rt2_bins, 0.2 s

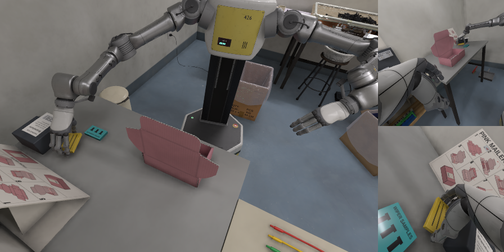R 757 -585 833, 7 -15 -99, 98 21 3, 90, tips 10 -1 134, 26 104 136, 7 105 135, -11 101 131. L 549 301 962, -13 -40 -91, -69 69 -21, 54, tips 13 -16 134, 25 -86 136, 6 -86 135, -11 -86 131. Base. Camera 1141 -51 1484, -67 -9 -74, -20 98 6

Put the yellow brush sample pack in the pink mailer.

0 135 134 149 128 128 128 71 128 128 128 128 127 128 128 128 128 128 128 128 128 128 128 128 128 128 122 128 128 128 128 128 128 128 128 128 128 128 128 128 128 128
